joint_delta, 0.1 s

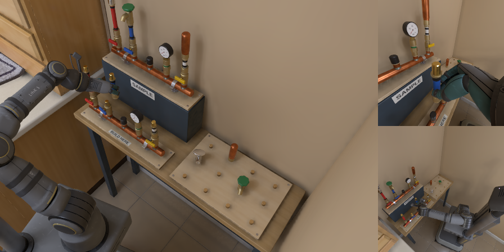R joints -100 44 -89 100 -5 58 128, 496 124 275, 65 -2 -76, -3 -100 0, 10, tips 13 27 105, 17 50 106, 3 49 105. Torso joints 570. Base. Camera -172 -410 1105, 58 21 -78, 38 -92 4

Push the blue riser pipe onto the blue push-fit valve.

R598573604370551570546490t502515495i499489496m500497499 B500500500
